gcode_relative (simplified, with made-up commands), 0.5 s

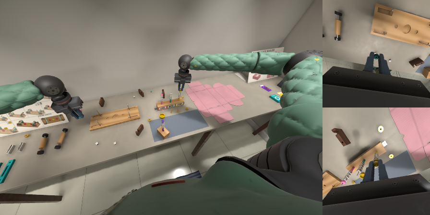R 702 -357 170, 0 0 -100, -38 -92 0, 13. L 614 307 206, 0 0 -100, 0 -100 0, 14. Base. Head -17 49. Camera 137 -23 696, 62 -20 -76, -30 -95 0

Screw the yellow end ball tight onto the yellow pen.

T1 G91 G1 X0.2 Y0.0 Z0.2 A0.1 B0.3 C-59.3 S6.9
T2 G91 G1 X0.0 Y0.0 Z0.0 A0.0 B0.0 C0.0 S9.1
